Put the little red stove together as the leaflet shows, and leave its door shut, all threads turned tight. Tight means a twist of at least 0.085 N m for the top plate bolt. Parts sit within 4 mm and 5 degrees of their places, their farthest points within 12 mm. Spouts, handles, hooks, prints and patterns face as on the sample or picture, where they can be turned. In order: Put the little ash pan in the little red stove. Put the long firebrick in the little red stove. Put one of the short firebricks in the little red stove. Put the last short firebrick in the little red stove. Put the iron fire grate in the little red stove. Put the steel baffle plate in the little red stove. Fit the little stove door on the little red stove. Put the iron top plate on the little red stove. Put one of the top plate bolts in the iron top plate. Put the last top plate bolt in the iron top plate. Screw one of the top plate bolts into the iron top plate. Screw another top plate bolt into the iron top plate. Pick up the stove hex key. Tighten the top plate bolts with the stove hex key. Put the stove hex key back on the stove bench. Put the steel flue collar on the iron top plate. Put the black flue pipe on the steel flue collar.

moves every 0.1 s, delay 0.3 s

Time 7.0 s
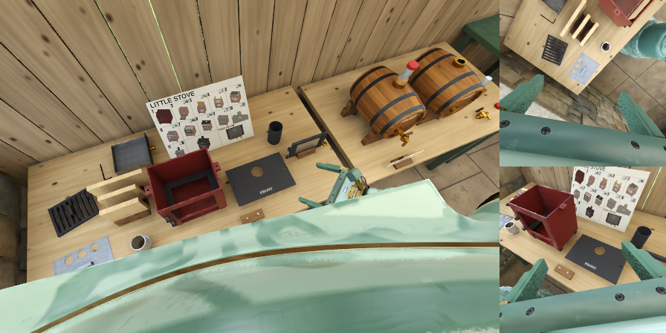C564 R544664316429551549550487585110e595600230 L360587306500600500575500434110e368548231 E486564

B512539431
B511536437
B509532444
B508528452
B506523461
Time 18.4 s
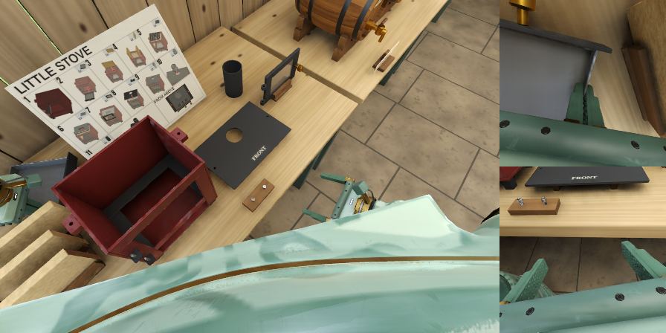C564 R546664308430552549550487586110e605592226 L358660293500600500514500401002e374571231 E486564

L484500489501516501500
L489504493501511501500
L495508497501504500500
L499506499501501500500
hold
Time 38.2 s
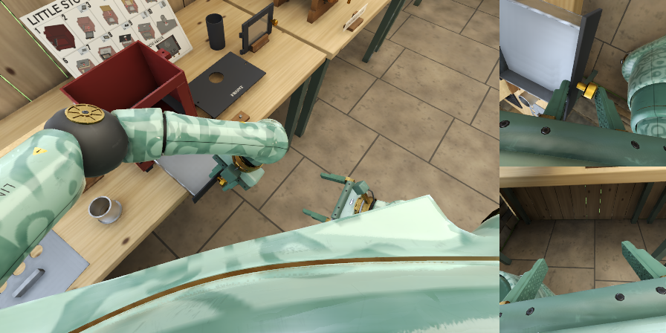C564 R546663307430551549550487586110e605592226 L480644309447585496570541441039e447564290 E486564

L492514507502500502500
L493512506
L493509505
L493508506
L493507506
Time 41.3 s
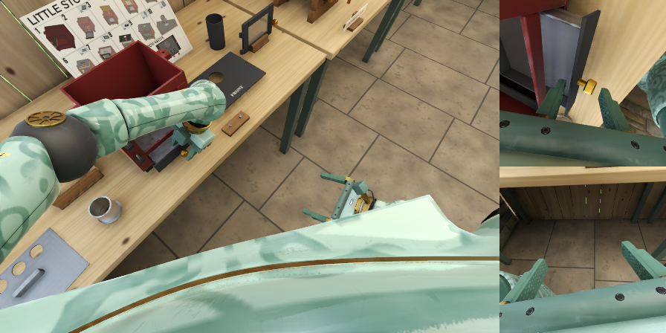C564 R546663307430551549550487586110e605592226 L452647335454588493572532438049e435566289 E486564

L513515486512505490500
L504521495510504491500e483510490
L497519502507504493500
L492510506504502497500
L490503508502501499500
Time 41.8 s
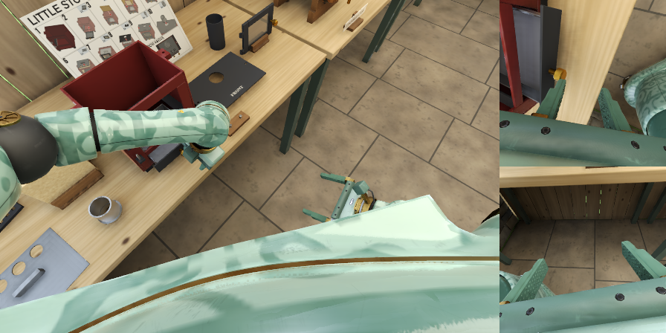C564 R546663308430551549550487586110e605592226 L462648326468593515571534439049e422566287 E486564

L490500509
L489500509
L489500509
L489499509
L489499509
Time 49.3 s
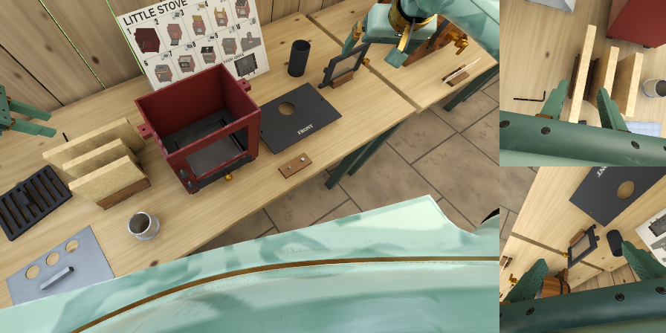C564 R569593367503591541400500509110e616560293 L385611331540588525553500415043e369548246 E486564

L510526504
L512532506
L511530506
L511527505
L510523504501499501500
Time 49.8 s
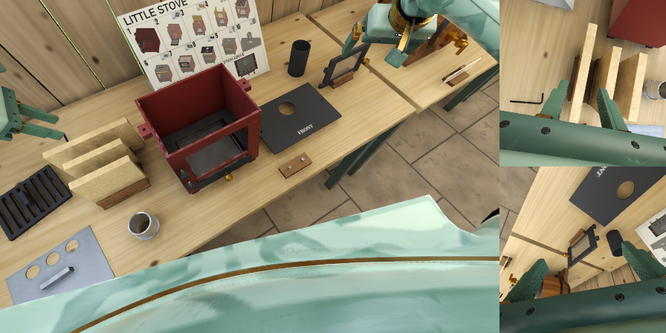C564 R569593367504591541400500509110e616560293 L388617332540588525553500415043e371551248 E486564

L508520504
L506516504
L505509503
L501502501500500500500
hold
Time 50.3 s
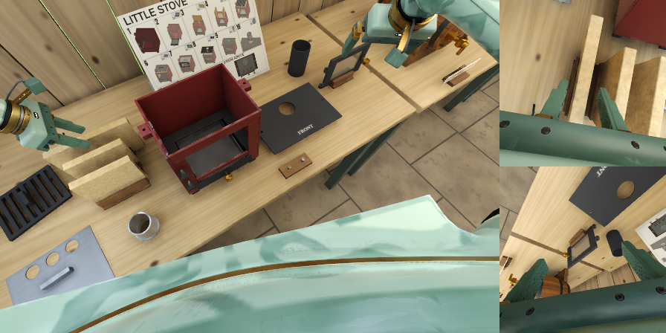C564 R569593367504591541400500509110e616560293 L393631335540588526553501415043e375558252 E486564

hold
hold
hold
L501499499
hold
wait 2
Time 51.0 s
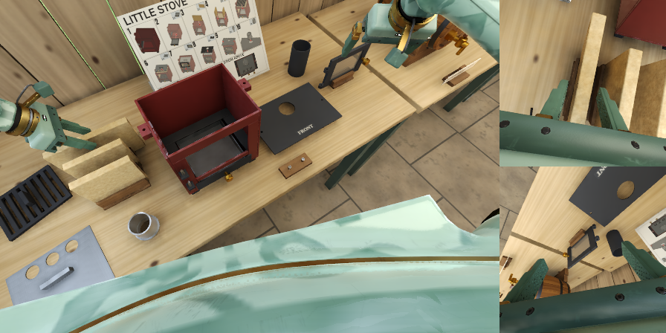C564 R569593367504591541400500509110e616560293 L394633335540588525553500415043e376559254 E486564

L500500500500500500460
L500500500500500500460
L501499499500500500471
hold
L500493500
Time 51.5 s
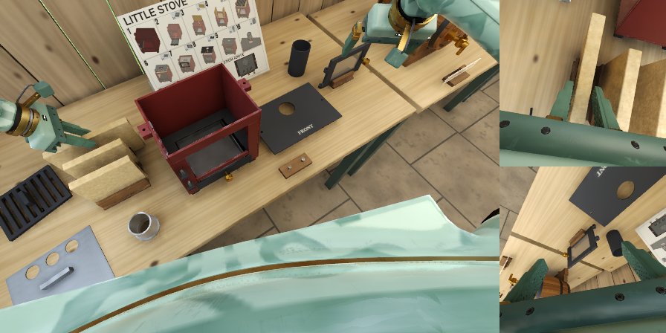C564 R569593367504591541400500509110e616560293 L394633335540588526553500415019e376559253 E486564

L500481500
L502469502
L506463503e493481499
L514461508e496480503
L523460513501500500500
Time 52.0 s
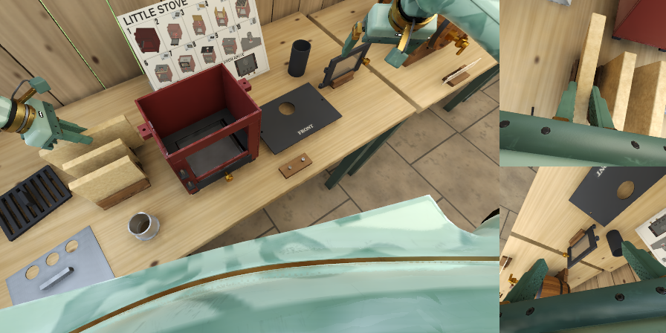C564 R569593367504591541400500509110e616560293 L394629335540588525553500415019e376558253 E486564

L530460516
L532460517501500500500
L533460517501500500500
L534461517
L534461517502501500500
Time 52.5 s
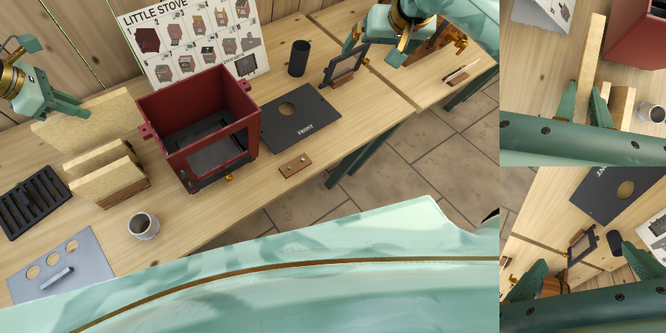C564 R569593367504591541400500509110e616560293 L405609342539588526554501416019e374549255 E486564

L534463517502501501500
L535464516e514481521
L537464516501500500500e516480521
L538465515502500500500e517481520
L540466514502500501500
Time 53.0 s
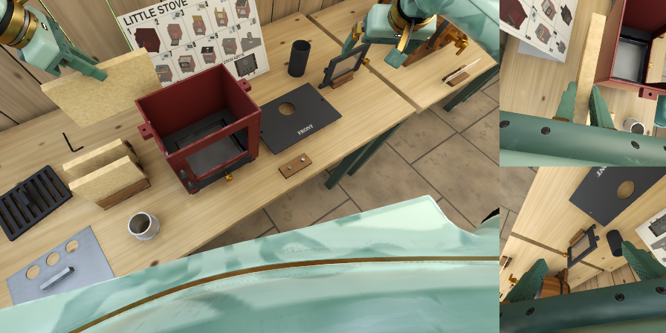C564 R569593367504591541400500509110e616560293 L423589351538589527553503415019e379541266 E486564

L541469511502500501500
L544472509502500501500
L545479502503500501500
L546488492503500501500
L539497482503500501500
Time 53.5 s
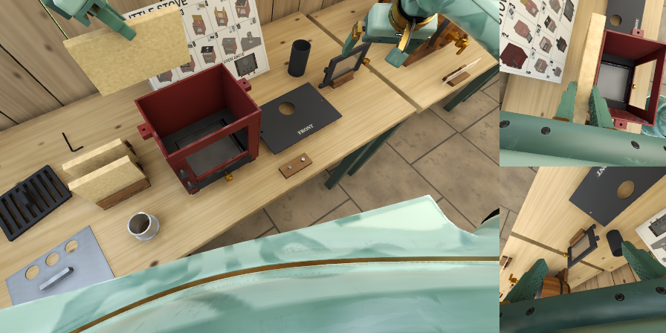C564 R569593367504591541400500510110e616560293 L445571358537588529553506416019e390530277 E486564

L527505474503501501500
L514507477
L505504487
L501500496500500500500
hold
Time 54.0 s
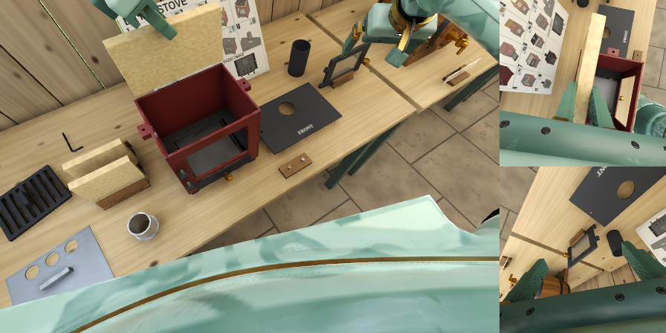C564 R569593367503591541400500509110e616560293 L464569351535587534553512416019e395526281 E486564

hold
L500504501499500502500e505495503
L501510502499500504500e507498505
L502510502499500503500e505503504
L501508500e502504502
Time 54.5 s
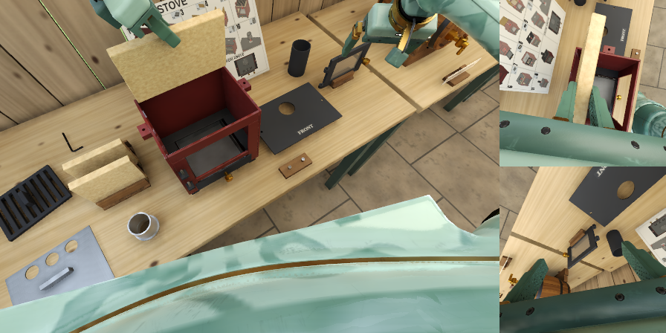C564 R569593367504591541400500509110e616560293 L465570350534588534553512416019e394526280 E486564

L501504500
L501503499
L500506499502500498500
L497511498503500496500
L496522498
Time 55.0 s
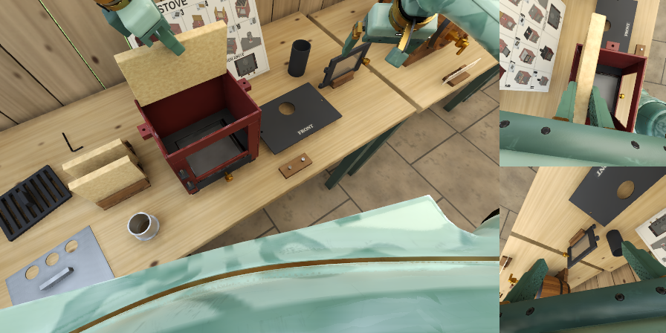C564 R569593367504591541400500509110e616560293 L466576351531589533552512416019e397527282 E486564

L498533500
L498540502
L498544501
L498544501
L497543501
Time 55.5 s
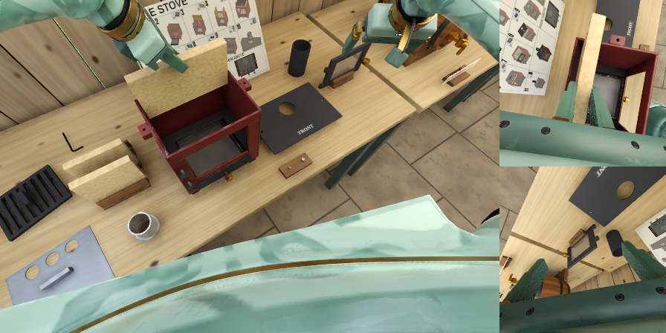C564 R569593367504591541400500509110e616560293 L465588351535587535553513416019e394534281 E486564

L497536502
L498527502
L498518502
L498512501
L498506501
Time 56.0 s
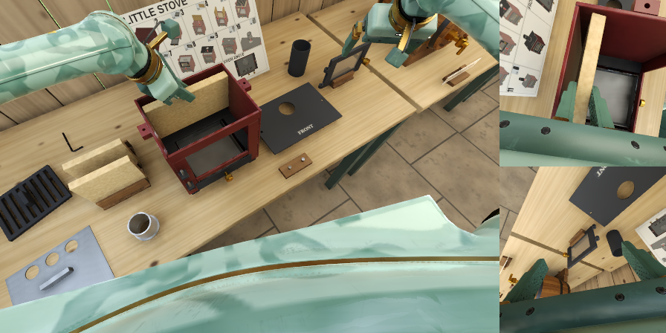C564 R569593367504591541400500509110e616560293 L464610352535587535553513416019e396548280 E486564

hold
L499499500
hold
L499500500500500501510
L499500500500500501504
L497498504
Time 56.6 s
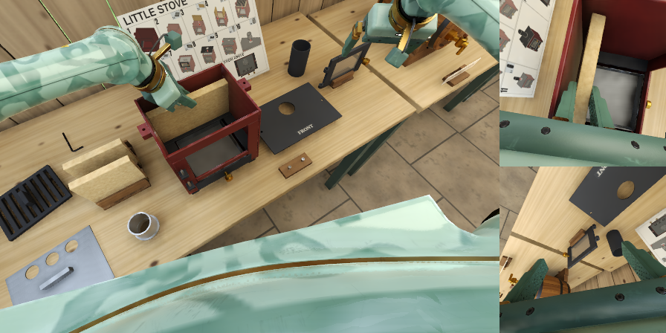C564 R569593367503591541400500509110e616560293 L463615353535587534553512416019e397552280 E486564

L498494503e499493501
L499488501501500500500e498490501
L499481501
L499478500
L501473499
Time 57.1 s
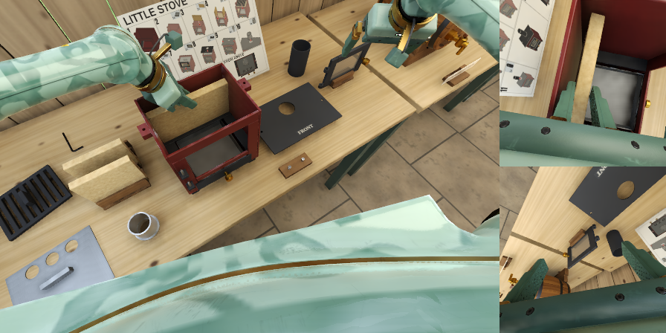C564 R569593367504591541400500509110e616560293 L463615353534588534553512416022e397551281 E486564

L502467496
L505467492
L506471490
L504482494
L501493498
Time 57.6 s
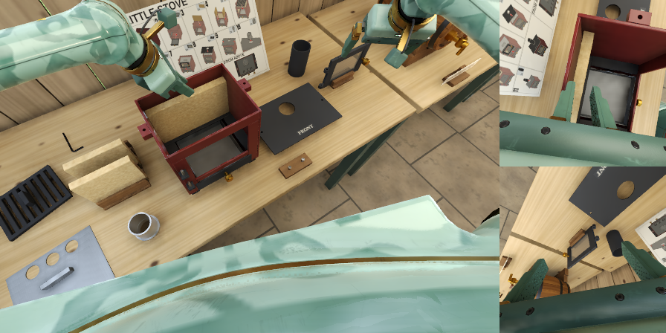C564 R569593367504591541400500509110e616560293 L464602352534587535553513416023e395544280 E486564

hold
hold
L488499491499500500520
L475499482498500500500
L465500475498500500500
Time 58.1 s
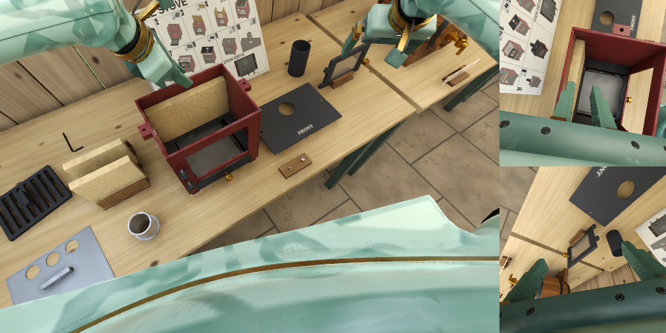C564 R569593367503591541400500509110e616560293 L465595350534587535553513416023e394540280 E486564

L460501471497500500500
L459502470497500500500
L458503470497500501500
L458504470497500501500
L459505470496500500500
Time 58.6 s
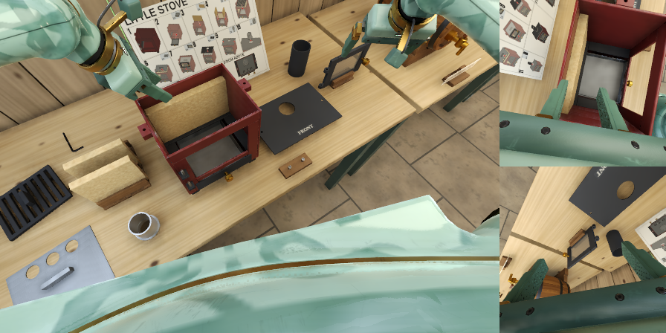C564 R569593367503591541400500509110e616560293 L452595340534588532553510416043e383539270 E486564

L459507470496500500500e481496463
L459508470497500501500
L460510471497500501500
L460515471496500501500
L462519473496500500500
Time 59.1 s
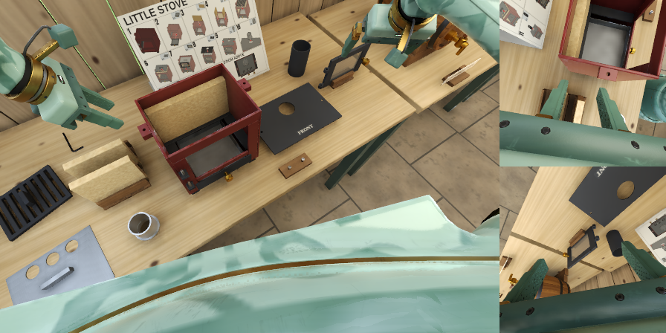C564 R569593367503591541400499509110e616560293 L429597325533590528553506416043e370538250 E486564

L464523474496500500500
L471525479497500501500
L479525485497500501500
L490516492
hold
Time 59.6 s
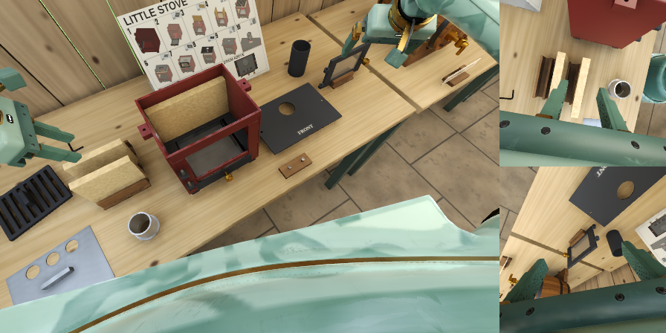C564 R569593367503591541400499509110e616560293 L408606310533592523553502415043e364540231 E486564

hold
L500499500
hold
Le500504498
Le501512497
Le502516497
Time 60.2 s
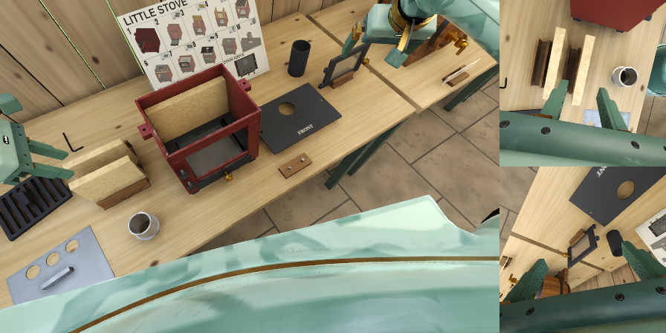C564 R569593367504591541400500509110e616560293 L403613306532593520553500415043e364541228 E486564

Le502517495
Le503517496
Le503517496
Le504519497
Le505521497
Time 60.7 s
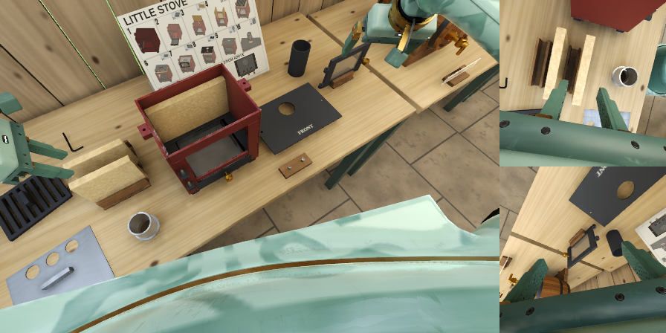C564 R569593367503591541400500509110e616560293 L402613306532593520553500415043e364547227 E486564

L501499500e507523498
Le508524498
Le510526498
L500499501500501501500e512528499
Le515531502
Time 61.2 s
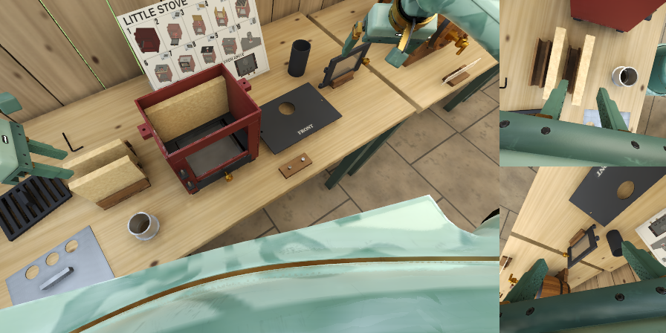C564 R569593367504591541400500509110e616560293 L403612306532593520553500415043e367557225 E486564

Le517532501
Le520533502
Le523533504
Le522529506
hold
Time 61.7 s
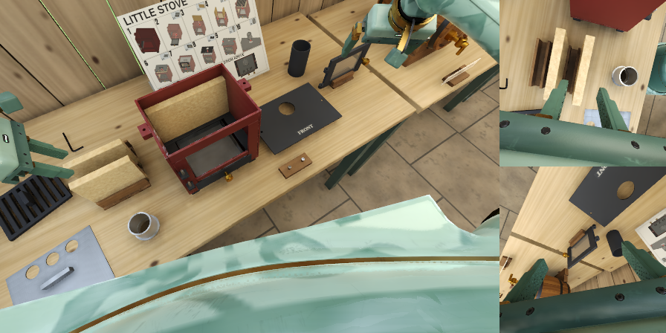C564 R569593367503591541400500509110e616560293 L403612306532593520553500415043e374573224 E486564

L500500500500500500500
L500499500
hold
hold
L505512502
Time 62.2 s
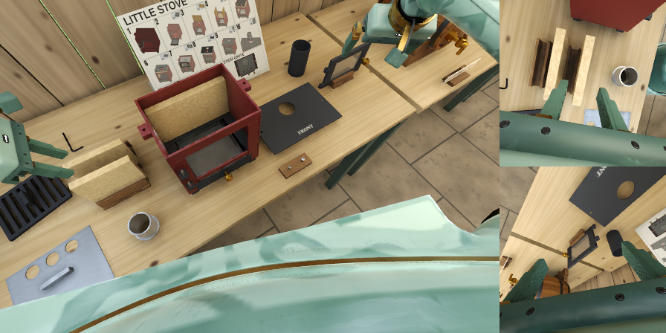C564 R569593367503591541400500509110e616560293 L402613306532593520553500415043e382584226 E486564

L509525505e517518502
L510530506e521522502
L510528506501499500500
L509525505
L508523503
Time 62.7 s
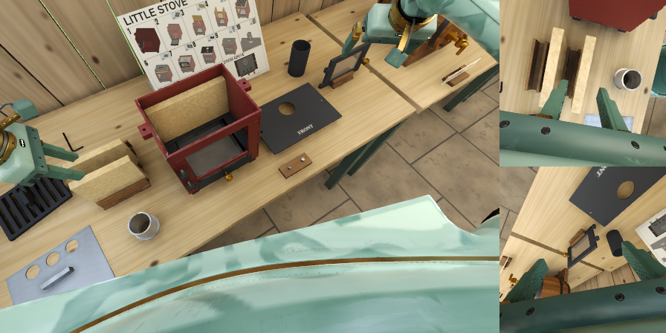C564 R569593367504591541400500509110e616560293 L405619307532593520553500415043e385587227 E486564

L507519503
L506516503
L503509502
hold
hold
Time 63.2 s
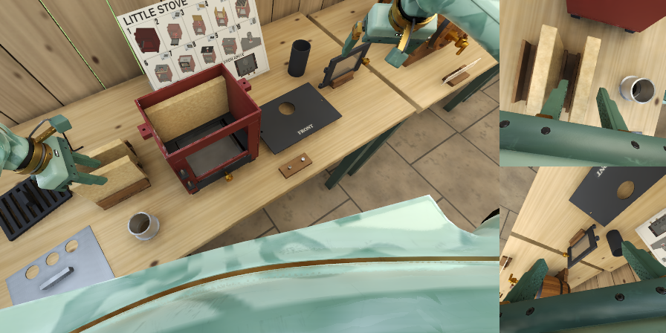C564 R569593367504591541400500509110e616560293 L409632310532593521554500416043e393595227 E486564

L500499499500500500460
L500500499500500500460
L500500500500500500465
hold
L500498500
L500487500
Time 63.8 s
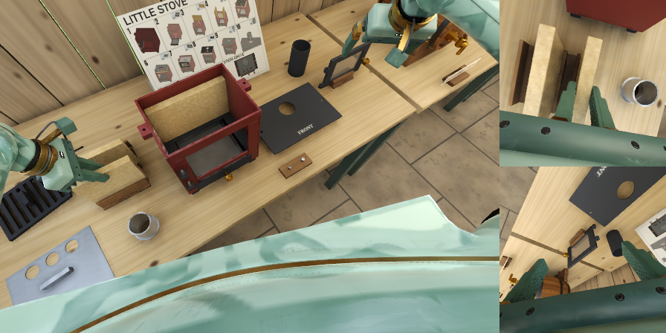C564 R569593367504591541400500509110e616560293 L410633310532593521554500416019e395596227 E486564

L500474500e490491504
L499465499499498500500e486487505
L498459499499496500500e482483505
L497453499500492500500
L497448500500489499500
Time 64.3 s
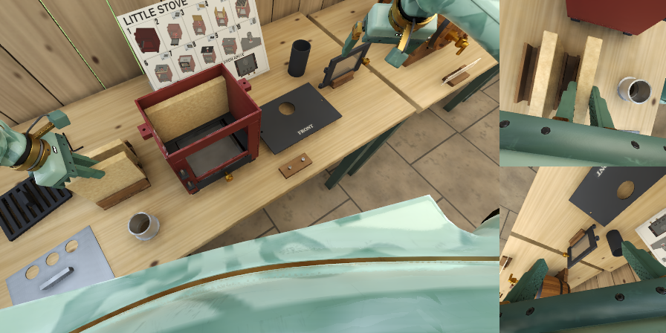C564 R569593367504591541400500509110e616560293 L410627310532593520554500416019e393594228 E486564

L499445501499487499500
L503445502499486499500e478468512
L508445505500484499500e482469516
L513447507500483499500e485468521
L519450510500482498500e490468526
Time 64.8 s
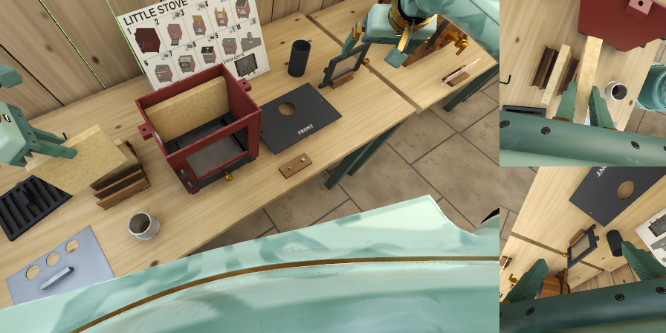C564 R569593367504591541400500509110e616560293 L409601310528593524568498427019e380580232 E486564

L524454513500482498500e496469532
L529460515500482498500e501471536
L533466516500481498500e506473538
L537471517500481498500e513474541
L540475519500482498500
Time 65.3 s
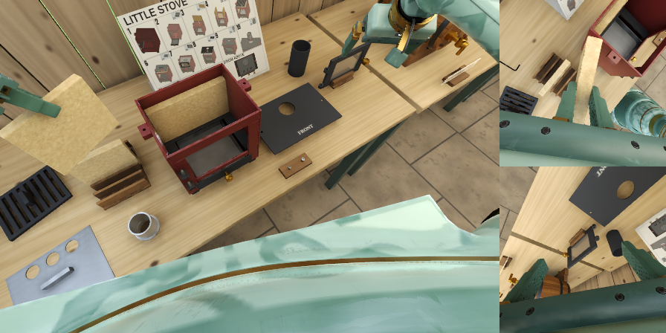C564 R569593367504591541400500509110e616560293 L418575315521593531588496452019e374564244 E486564

L542481520500482498500
L544486521500481498500
L545491521500482498500e532481539
L547494521501482498500e536483537
L548498521501482498500e539485534
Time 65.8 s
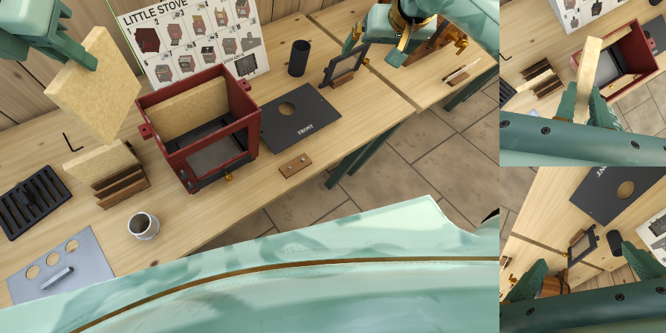C564 R569593367504591541400500509110e616560293 L439563325512593536599493485019e381549266 E486564

L546501521501482498500e541486530
L545505520501482498500e542490526
L544509520501482498500e545493523
L542512519501482498500e545496519
L539514517501482498500e544498515
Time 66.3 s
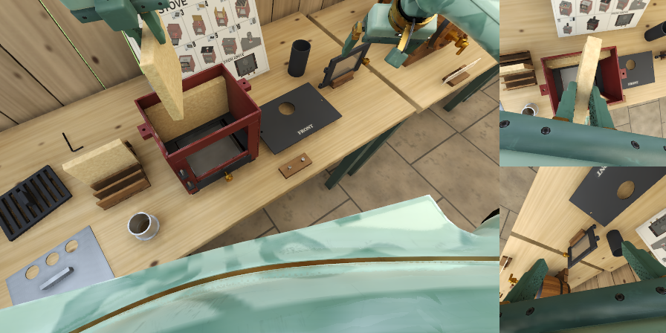C564 R569593367504591541400500510110e616560293 L464562337501592538598491519019e401539285 E486564

L534515514501483498500
L528513511501486498500
L516508506500492498500
L505502502
L500500500500500499500
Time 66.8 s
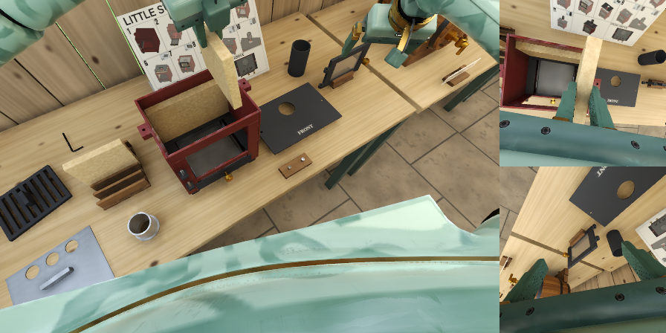C564 R569593367504591541400500509110e616560293 L484569346490592538586489549019e424536294 E486564

hold
L500501499
L499506500
L498511502501501500500
L498515501
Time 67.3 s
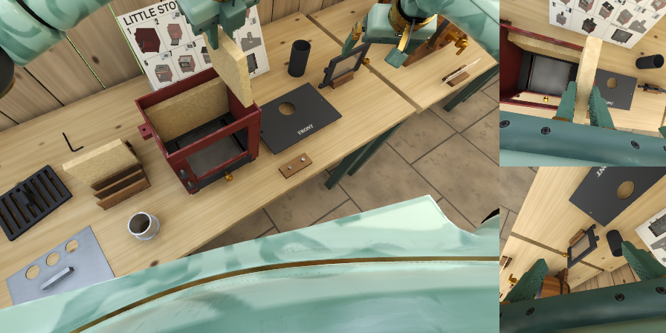C564 R569593367504591541400500509110e616560293 L487571348490592538584488553019e429536295 E486564

L500515498
L503516496
L504516495
L503518496
L502519499e503516498
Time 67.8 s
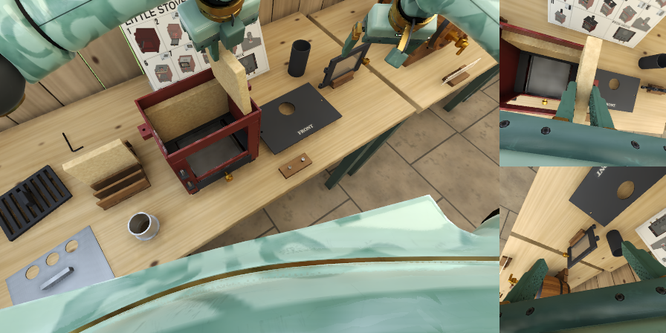C564 R569593367504591541400500509110e616560293 L487578348490592538584487552019e429541295 E486564

L502524500499500500500
L502530500
L502535500
L501537501
L501537501
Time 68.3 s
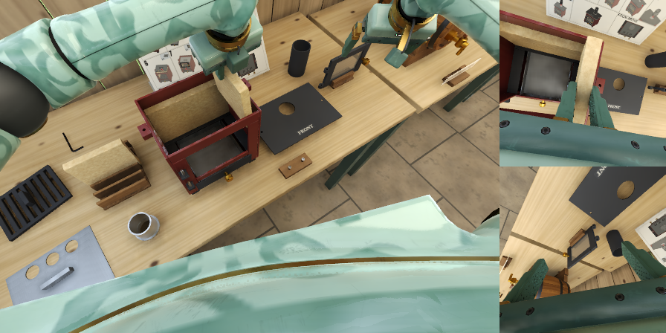C564 R569593367504591541400500509110e616560293 L488590347490592538584488553019e430549294 E486564

L502535501
L502529501
L503520501
L502513501
L501510500
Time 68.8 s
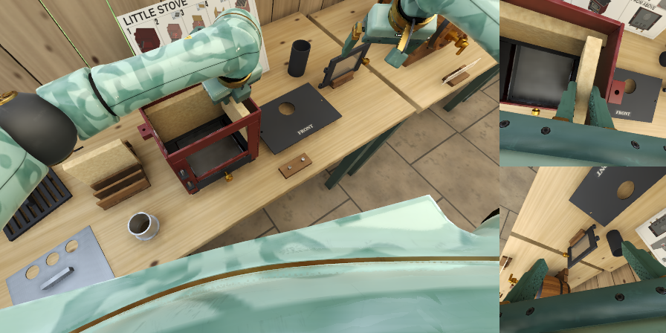C564 R569593367504591541400500509110e616560293 L489610348490592538584488553019e432560291 E486564

L501505500
hold
hold
L500500499
L500501500500500500510
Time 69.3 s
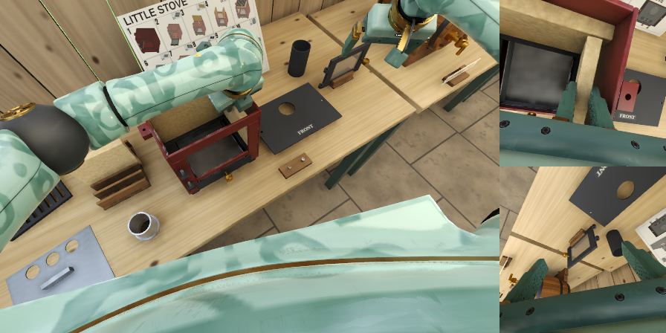C564 R569593367504591541400500509110e616560293 L490616349489592538584488553019e434564290 E486564

L500501500500500500504
L502499501
L501494501
L500487499
L500482499
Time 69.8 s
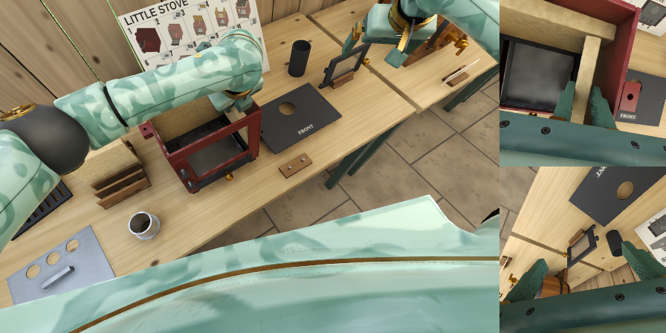C564 R569593367504591541400500509110e616560293 L490616349490592538584488553023e434564290 E486564

L499479499
L498474499
L495469497
L493467495
L492470494
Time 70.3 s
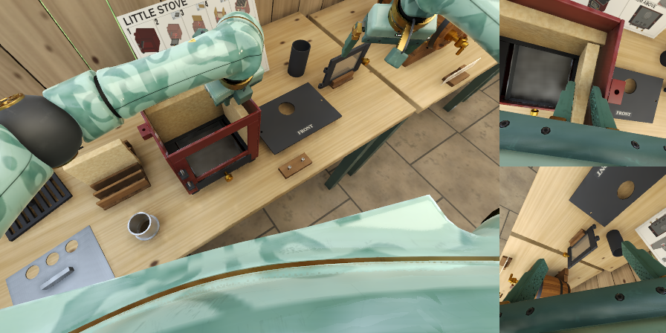C564 R569593367503591541400500509110e616560293 L489608349489592538584488553023e433561291 E486564

L494482496
hold
hold
hold
L486498494497508501500
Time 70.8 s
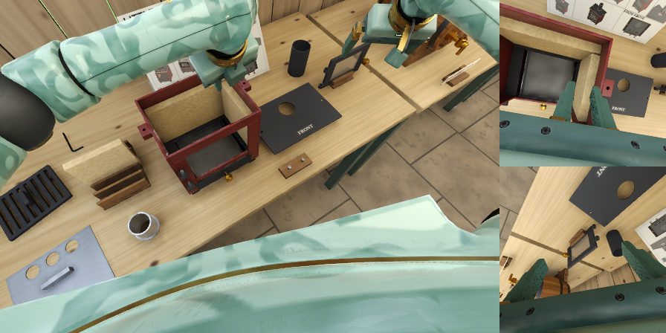C564 R569593367503591541400500509110e616560293 L487595347490592538584488553023e428554293 E486564

L472497487494516503500
L461497483493522505500
L455498481492525506500
L453497480492527507500
L452496479492527508500
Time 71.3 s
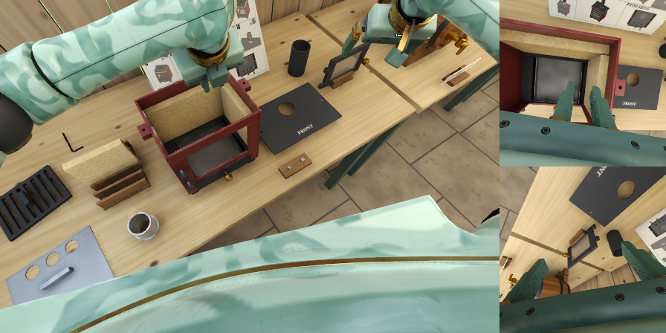C564 R569593367503591541400499509110e616560293 L479594344492593535592493540023e422554291 E486564

L451496479493527509500e463500479
L451496480494527510500e465501476
L451497481495526511500e467500475
L451496481496526511500
L451496481497527511500
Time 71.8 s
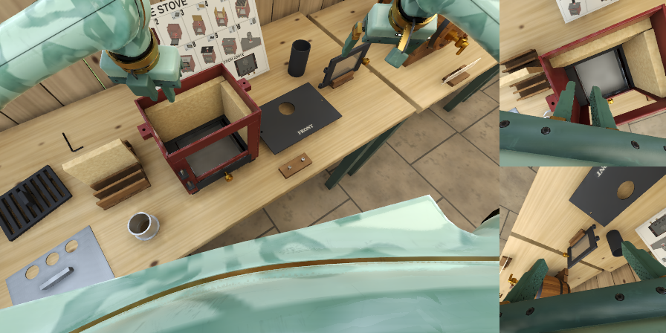C564 R569593367503591541400499509110e616560293 L454592333494596526599509491023e400553281 E486564

L451496481498527511500
L450496481499526511500
L451495482500526511500e475505460
L452495483501526511500
L454496484502526511500
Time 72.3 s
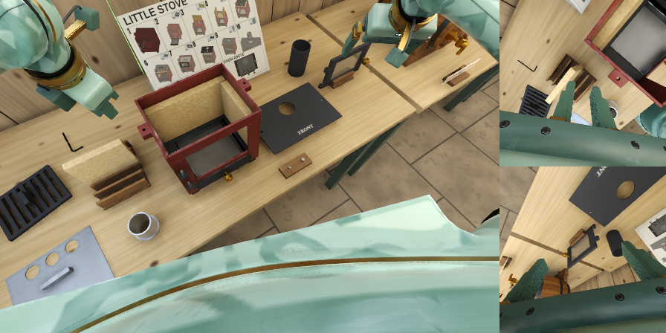C564 R569593367503591541400499509110e616560293 L428590324487596527580526446023e382554265 E486564

L458496485503524510500
L467496488503519508500
L480498493502511505500
L493499498501504502500
hold
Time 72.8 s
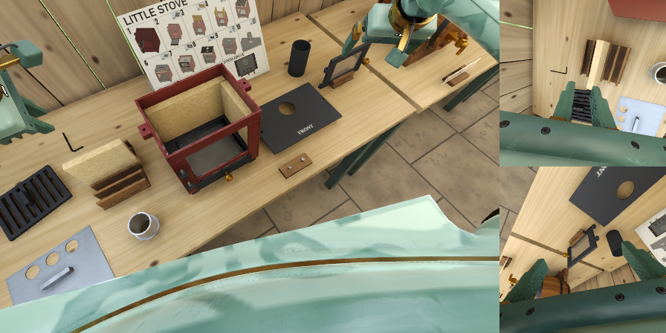C564 R569593367503591541400499509110e616560293 L404588315484592537542540419023e370555242 E486564

hold
B500501501
B502504510
B505511526
B508519543
